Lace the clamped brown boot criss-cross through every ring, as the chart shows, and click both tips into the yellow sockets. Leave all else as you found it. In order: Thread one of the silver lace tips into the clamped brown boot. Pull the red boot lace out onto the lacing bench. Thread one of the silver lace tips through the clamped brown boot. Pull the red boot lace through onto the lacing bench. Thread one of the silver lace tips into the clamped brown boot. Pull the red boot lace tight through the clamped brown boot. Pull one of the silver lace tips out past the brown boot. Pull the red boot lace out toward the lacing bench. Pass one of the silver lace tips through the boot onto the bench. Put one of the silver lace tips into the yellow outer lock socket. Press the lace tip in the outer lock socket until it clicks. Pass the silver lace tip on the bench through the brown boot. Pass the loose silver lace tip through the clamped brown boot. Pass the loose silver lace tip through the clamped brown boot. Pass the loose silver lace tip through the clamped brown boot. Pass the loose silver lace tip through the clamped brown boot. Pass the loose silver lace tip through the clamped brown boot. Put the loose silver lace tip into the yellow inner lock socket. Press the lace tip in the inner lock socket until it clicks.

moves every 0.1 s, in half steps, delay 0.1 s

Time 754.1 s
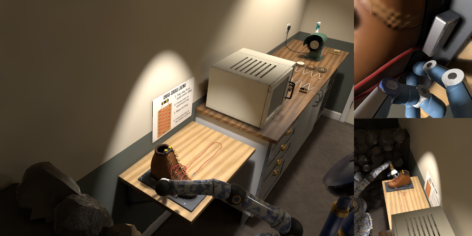C533 R497798542503571570430552450015t500528602i508504647m492504647e576762501

R495506497t500499498
R497506497t500499498
R497504497
R498502499
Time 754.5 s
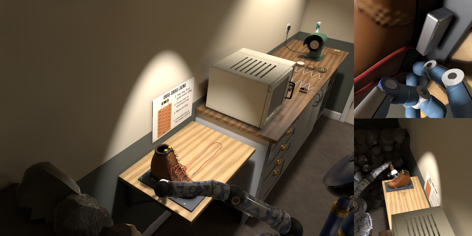C533 R496800541503571570430552450014t500527600i508504647m492504647e575763500

Rt500501501
hold
Rt500501502
R500500500i505503500m495503500
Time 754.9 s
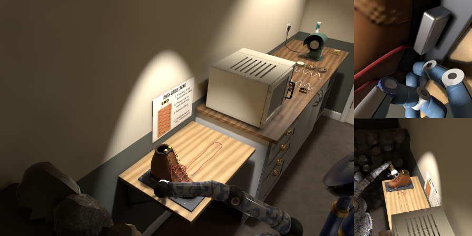C533 R496800541503571570430552450015t500528600i508504647m492504647e574763500

Rt500499499
Rt500499498i505503500m495503500
Rt500499498i505503500m495503500
hold
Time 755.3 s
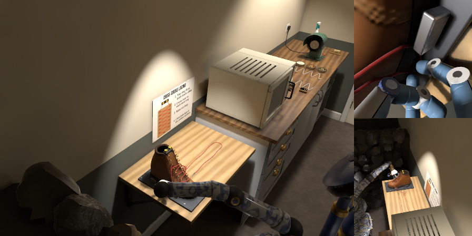C533 R495800541503571570430552450021t500527599i512507647m488507647e574764500

Ri504503500
Ri506503501
Rt500501501i507504501
Rt500501502i508505502
Ri508505503
Rt500501502i507504503
Rt500500502i505502503
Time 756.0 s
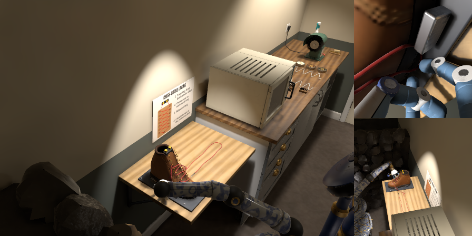C533 R495799541503571570430552450027t500528601i516510646m485509647e574764500

Ri503500503
Rt500500501i501499502
R503502505i501498502
R506500509i501499501
R509498510i502500500
R508496508i502502499
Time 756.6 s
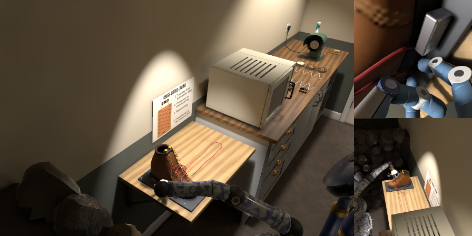C533 R496800541503571570430552450026t500528603i515507648m485509647e575763500

R506496507i503504499
Ri500502499
R500498502
Ri498500500
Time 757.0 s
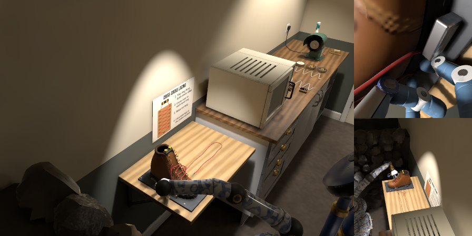C533 R497799543503571570430552450027t500529602i516509646m485509647e576761502

Ri498499500
R500500500497502497500i499499500
R500498500494502493500
R498498500491496490500
R498496499489490490500
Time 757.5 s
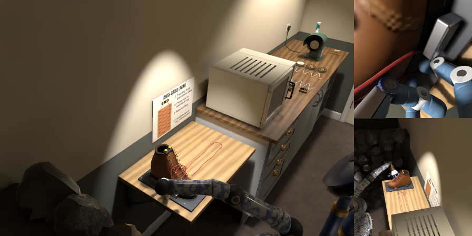C533 R497799543506573569431553450026t500529602i515509646m485509647e574764501

R498496499490488492500
R498498500493490496500
R500498500497494497500
hold
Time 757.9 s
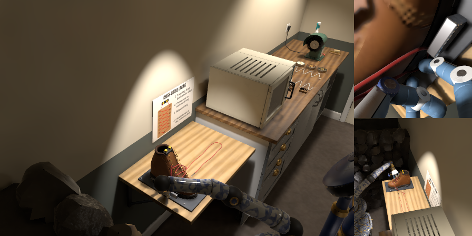C533 R497798542505577564438553442026t500528603i515509646m485509647e573765501

hold
hold
hold
R499500504500502502500
R499502506
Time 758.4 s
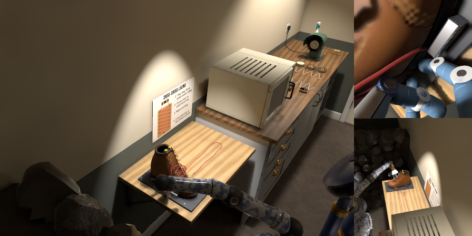C533 R497798542505577564439553441026t500529602i515509646m485509647e574765501

R500504508502502501500
R502502508
hold
Ri501498500
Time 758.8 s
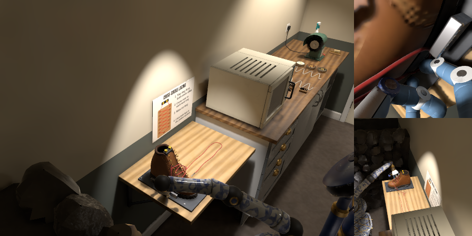C533 R497799543505576565438553442027t500529602i514509646m485509647e574765502

R500500500
Rt500498502i502496501
Rt500499501i502496501
Ri502496501
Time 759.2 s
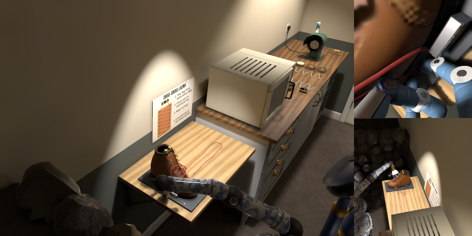C533 R496799543505576565438553443026t500528602i515509647m485509647e573766502

hold
Ri503496500
Ri498495500m504498500
Ri495494499
Ri495493499
Ri494493498
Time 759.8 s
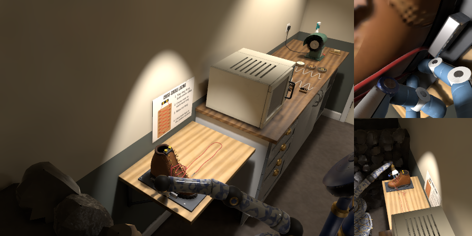C533 R496799543505576565438553442023t500528603i513508648m487507647e573766502

Ri494492497
R503498505500500500500i494492495
Ri497493497
Ri501494498
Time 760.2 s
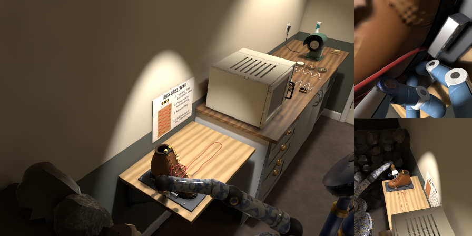C533 R497799543505576564438553442019t500528603i509507646m488507647e574765502

Ri505494498
Rt500500497i508494499
Ri510495500
Ri510495501
Rt500499499i510495503
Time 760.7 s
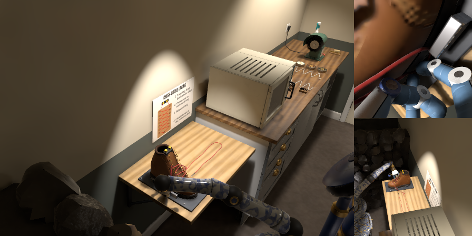C533 R496799543505576565438553442020t500528601i511507645m489507647e574765502

R500498498500500500500i507494502
R493498489500498502500t500500501i503492502
R490496482503498505500i500492501
R489490478508502508500t500501502i495496500
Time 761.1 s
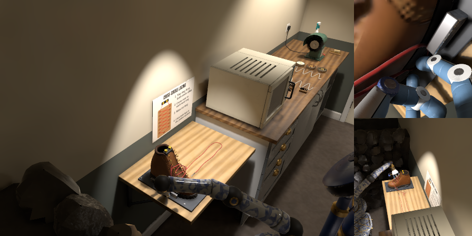C533 R495798542503576565438552442022t500528600i516502647m489507647e573766501

R491486479515508513500i495503500
R497486486523514521500i497506500
R506480490532518532500t500499499i499506500
R510476491539520542500t500499498
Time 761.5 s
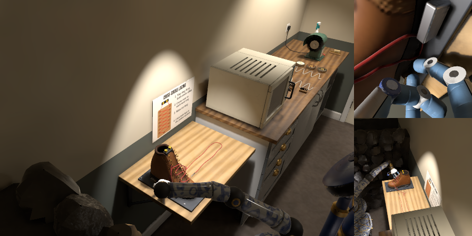C533 R494796539500567574428551453020t500528602i511504647m489507647e574763498

R512476491542518550500
R510476491543514554500t500500499
R510476491541512552500
R508480492536508549500t500500501
